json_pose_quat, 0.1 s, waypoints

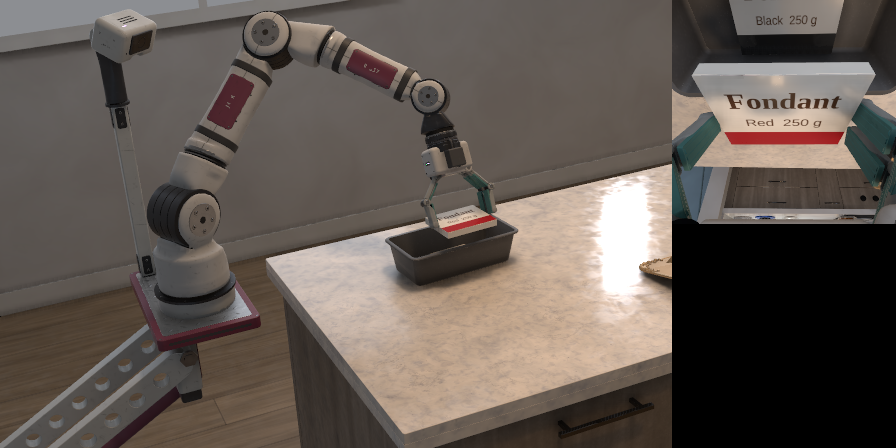R 791 -237 121, 2 -43 -90, 100 4 0, 110. Camera 16 -1732 834, 30 87 -39, 93 -36 -8
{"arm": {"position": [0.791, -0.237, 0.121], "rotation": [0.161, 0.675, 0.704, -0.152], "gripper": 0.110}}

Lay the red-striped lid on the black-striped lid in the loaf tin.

{"arm": {"position": [0.793, -0.226, 0.113], "rotation": [0.160, 0.671, 0.708, -0.151], "gripper": 0.108}}
